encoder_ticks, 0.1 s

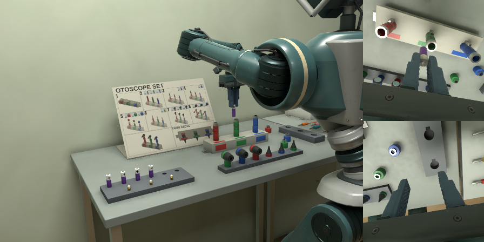R joints 77 61 -71 120 -92 100 -122, 389 -250 956, 0 0 -100, 1 -100 0, 46. L joints 106 16 -105 83 -73 82 -113, 493 41 979, 0 0 -100, 6 -100 0, 13. Torso joints 369. Base. Camera -587 796 1248, 87 -42 -24, -44 -89 -5
2925,2738,1241,3412,1005,3187,657,46,3256,2235,853,2992,1214,2981,757,13,369,0,0,2048

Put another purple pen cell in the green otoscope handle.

2925,2738,1241,3412,1006,3187,657,45,3242,2202,854,2956,1209,2975,755,9,369,0,0,2048
